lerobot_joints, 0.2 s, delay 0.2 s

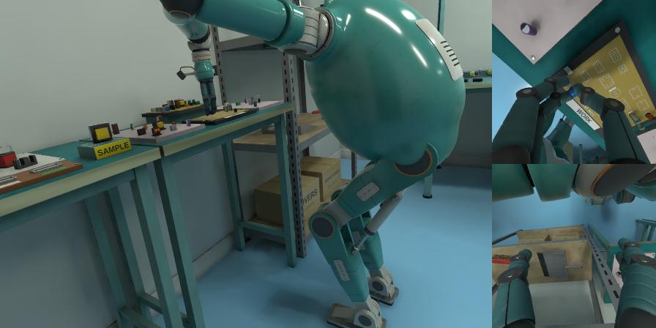R joints 53 110 40 135 -30 113 166, 220 -283 1035, 1 -1 -100, 0 100 -1, 126, tips 0 -75 146, 12 74 147, -12 74 147. L joints 123 105 -88 133 -78 81 15, 388 311 845, 1 -1 -100, 78 -63 1, 1, tips 0 7 145, 12 -15 147, -12 -7 144. Torso joints 330. Base. Camera -321 1001 949, 62 -73 -29, -78 -61 -12
{"right_j1.pos": 52.6, "right_j2.pos": 109.7, "right_j3.pos": 40.4, "right_j4.pos": 135.3, "right_j5.pos": -30.4, "right_j6.pos": 112.6, "right_j7.pos": 166.5, "right_grip.pos": 100, "right_thumb_x.pos": 0.0, "right_thumb_y.pos": -74.9, "right_thumb_z.pos": 145.6, "right_index_x.pos": 11.5, "right_index_y.pos": 73.6, "right_index_z.pos": 146.7, "right_middle_x.pos": -11.5, "right_middle_y.pos": 73.6, "right_middle_z.pos": 146.7, "left_j1.pos": 122.7, "left_j2.pos": 105.2, "left_j3.pos": -87.5, "left_j4.pos": 133.0, "left_j5.pos": -77.5, "left_j6.pos": 81.2, "left_j7.pos": 14.6, "left_grip.pos": 0, "left_thumb_x.pos": 0.0, "left_thumb_y.pos": 6.8, "left_thumb_z.pos": 145.5, "left_index_x.pos": 11.5, "left_index_y.pos": -14.7, "left_index_z.pos": 146.5, "left_middle_x.pos": -11.5, "left_middle_y.pos": -7.1, "left_middle_z.pos": 144.0, "t1.pos": 330.4, "forward.pos": 0.0, "left.pos": 0.0, "turn_left.pos": 0.0}

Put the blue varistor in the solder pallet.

{"right_j1.pos": 52.6, "right_j2.pos": 109.7, "right_j3.pos": 40.4, "right_j4.pos": 135.3, "right_j5.pos": -30.4, "right_j6.pos": 112.6, "right_j7.pos": 166.5, "right_grip.pos": 100, "right_thumb_x.pos": 0.0, "right_thumb_y.pos": -74.9, "right_thumb_z.pos": 145.6, "right_index_x.pos": 11.5, "right_index_y.pos": 73.6, "right_index_z.pos": 146.8, "right_middle_x.pos": -11.5, "right_middle_y.pos": 73.6, "right_middle_z.pos": 146.8, "left_j1.pos": 121.8, "left_j2.pos": 106.0, "left_j3.pos": -87.8, "left_j4.pos": 134.0, "left_j5.pos": -78.9, "left_j6.pos": 79.3, "left_j7.pos": 14.4, "left_grip.pos": 0, "left_thumb_x.pos": 0.0, "left_thumb_y.pos": -2.0, "left_thumb_z.pos": 141.8, "left_index_x.pos": 11.5, "left_index_y.pos": -14.7, "left_index_z.pos": 146.3, "left_middle_x.pos": -11.5, "left_middle_y.pos": 4.2, "left_middle_z.pos": 138.6, "t1.pos": 330.4, "forward.pos": -0.2, "left.pos": 0.2, "turn_left.pos": 0.0}
